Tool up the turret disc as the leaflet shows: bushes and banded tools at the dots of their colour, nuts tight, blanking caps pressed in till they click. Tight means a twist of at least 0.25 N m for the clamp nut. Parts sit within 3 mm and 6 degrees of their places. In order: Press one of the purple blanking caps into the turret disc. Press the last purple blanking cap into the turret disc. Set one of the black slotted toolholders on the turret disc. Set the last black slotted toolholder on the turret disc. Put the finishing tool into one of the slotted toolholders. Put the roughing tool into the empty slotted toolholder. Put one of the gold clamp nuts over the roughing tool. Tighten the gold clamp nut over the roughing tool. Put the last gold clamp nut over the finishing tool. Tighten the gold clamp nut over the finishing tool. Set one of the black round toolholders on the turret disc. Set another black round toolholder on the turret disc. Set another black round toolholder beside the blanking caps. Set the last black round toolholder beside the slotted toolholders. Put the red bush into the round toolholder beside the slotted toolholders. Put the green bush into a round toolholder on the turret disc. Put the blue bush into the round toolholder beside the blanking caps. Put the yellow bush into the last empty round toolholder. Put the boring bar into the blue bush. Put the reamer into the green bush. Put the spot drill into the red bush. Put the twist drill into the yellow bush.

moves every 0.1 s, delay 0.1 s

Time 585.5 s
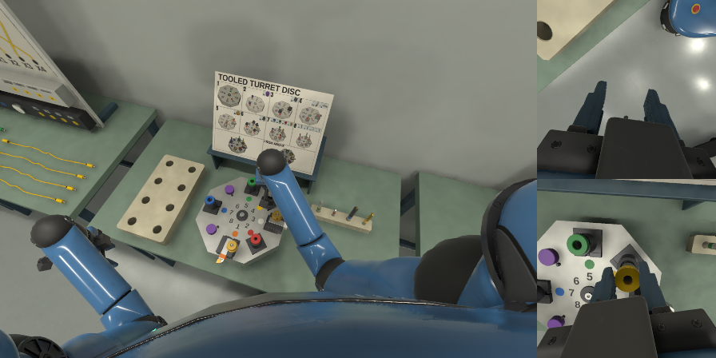C558 R502683354502596526600500494032e539652273 L378691296500600500544500410052e434654243 E489558

R499514498
R499512499
R500515500
R500518500
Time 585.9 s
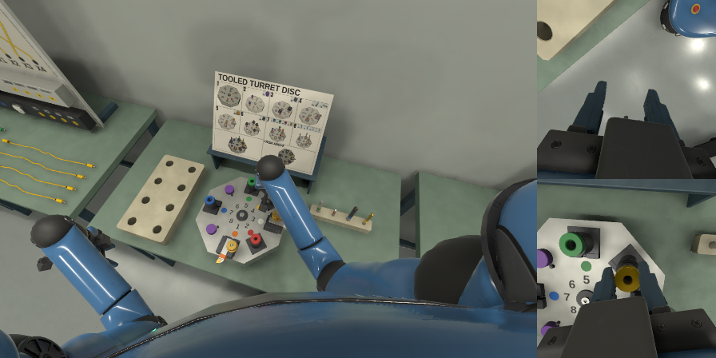C558 R501690353502596526600500494032e539652271 L378691296500600500544500410052e434653243 E489558

R500516500
R500511499
R500506499
hold
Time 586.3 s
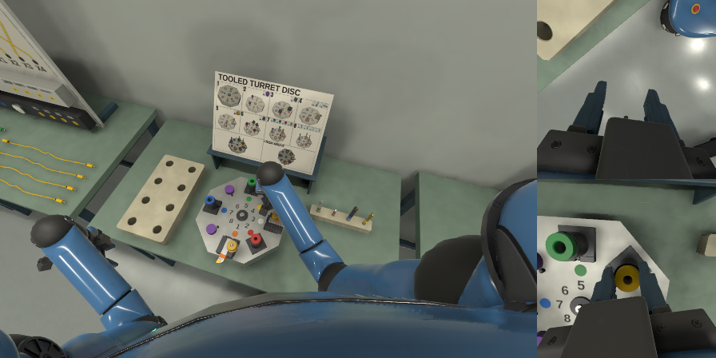C558 R501696354502596526600499494032e540653270 L378691296500600500544500410052e434654243 E489558

R500501499500500500500
hold
R500502499500500500515
hold
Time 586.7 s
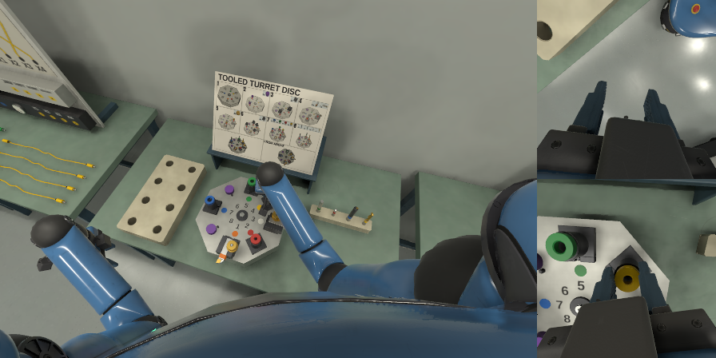C558 R501696354502596527600499494032e540653270 L378691296500600500544500410052e434653243 E489558

R500501500
hold
R500499500
R500498499
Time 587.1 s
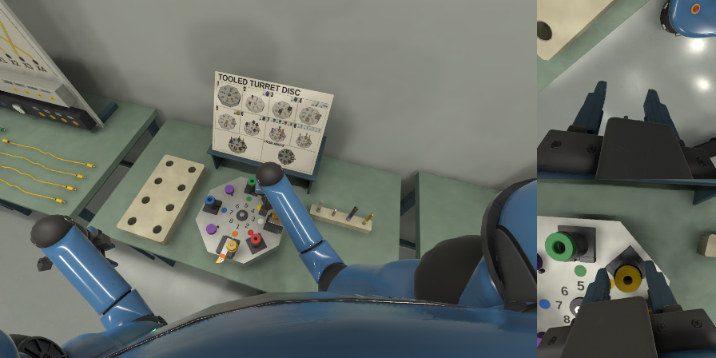C558 R501696354502596527600499494047e540653270 L378691296500600500544500410052e434654243 E489558

R501496499
R503484499
R509474499499500500500
R529478495497500500497
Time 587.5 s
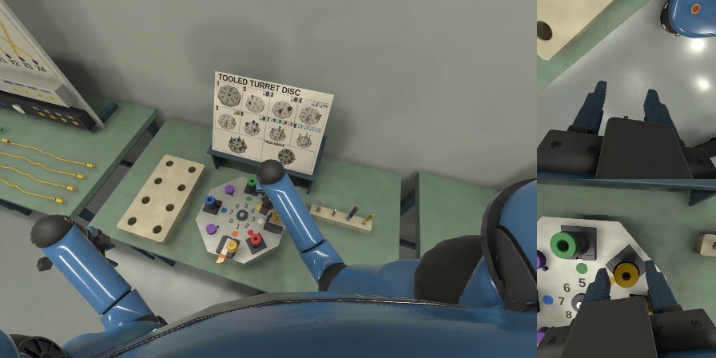C558 R502691353502596527600499494047e540653270 L378691296500600500544500410052e434654243 E489558

R550487491495500500500
R561496489493500500500
R564502489493500500500
R563505489494500500500
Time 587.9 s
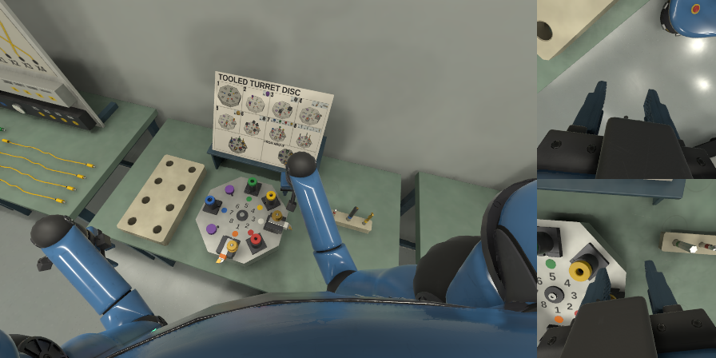C558 R524687349501598519600500494044e545654266 L378691296500600500544500410052e434653243 E489558

R563505488494500500495
R563505488493501499500
R562505489493501499500
R561505489494500499500
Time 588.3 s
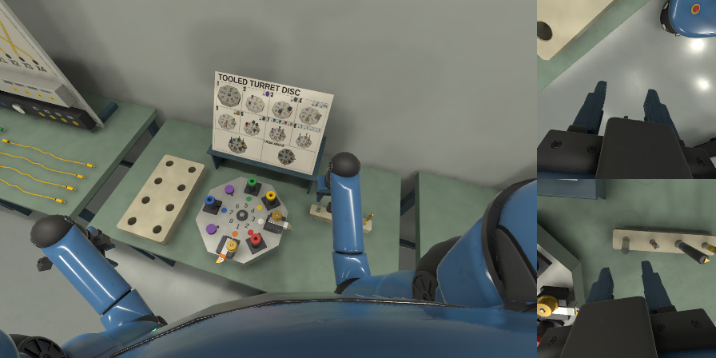C558 R552689344500600509600500494039e549654262 L378691296500600500544500410052e434654243 E489558

R559505489494500500497
R548504492495500500500
R534503494496500499500
R518501497
